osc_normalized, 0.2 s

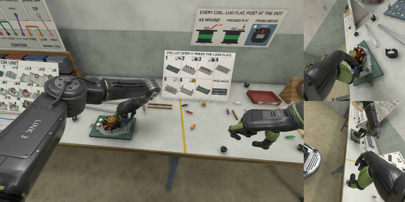R 362 -255 1011, 1 0 -100, 37 93 1, 17, tips 17 24 107, 17 69 108, 6 43 75, -10 41 67, -22 39 59. L 531 175 873, -11 8 -99, 10 -99 -9, 16, tips 16 -29 124, 25 -58 126, 6 -61 124, -10 -43 56, -22 -42 51. Base. Head 6 41. Camera 107 6 1381, 75 7 -66, 10 -100 0

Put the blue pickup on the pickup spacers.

[0.000, 0.000, 0.000, 0.000, 0.000, 0.000, 0.65, 0.000, 0.000, 0.000, 0.000, 0.000, 0.000, 0.000, 0.000, 0.000, 0.000, 0.000, 0.000, 0.000, 0.000, 0.000, 0.002, 0.003, -0.016, 0.000, 0.000, 0.000, 0.99, 0.000, 0.000, 0.000, 0.000, 0.000, 0.000, 0.000, 0.000, 0.000, 0.000, 0.000, 0.000, 0.000, 0.000, 0.000, 0.000, 0.000, 0.000, 0.000, 0.000]
